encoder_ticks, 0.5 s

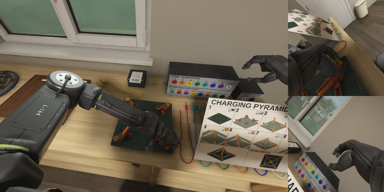R joints 86 92 -81 126 64 -19 30, 511 -290 371, 58 27 -76, 69 32 64, 28, tips 13 19 105, 20 59 105, 5 60 105, -8 34 55, -18 33 50. L joints 80 19 -118 108 56 -28 21, 363 -70 43, 0 0 -100, -9 100 0, 33, tips 12 -16 105, 20 -62 106, 5 -62 105, -9 -34 53, -18 -33 48. Torso joints 741. Base. Head 8 48. Camera 131 9 630, 66 9 -74, 14 -99 0
3024,3097,1126,3486,2771,1832,2392,28,13,19,105,20,59,105,5,60,105,-8,34,55,-18,33,50,2960,2270,704,3274,2681,1733,2286,33,12,-16,105,20,-62,106,5,-62,105,-9,-34,53,-18,-33,48,741,0,0,2048,2139,2594

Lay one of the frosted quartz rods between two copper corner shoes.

3024,3097,1126,3486,2771,1831,2393,28,13,19,105,20,59,105,5,60,105,-8,34,55,-18,33,50,3066,2323,728,3357,2750,1694,2324,23,12,-22,105,19,-56,106,5,-57,105,-9,-33,55,-17,-33,50,741,0,0,2048,2140,2594
